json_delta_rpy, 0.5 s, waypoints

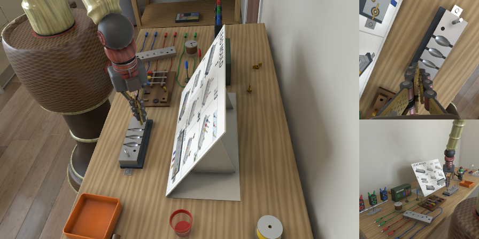R 479 -352 81, -1 1 -100, -80 -60 0, 0. Camera 788 -915 672, -22 67 -71, 97 21 -10

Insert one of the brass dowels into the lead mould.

{"arm": {"position": {"x": -2.6, "y": 1.5, "z": -16.2}, "rotation": {"roll": 0.0, "pitch": -0.1, "yaw": 0.0}}}
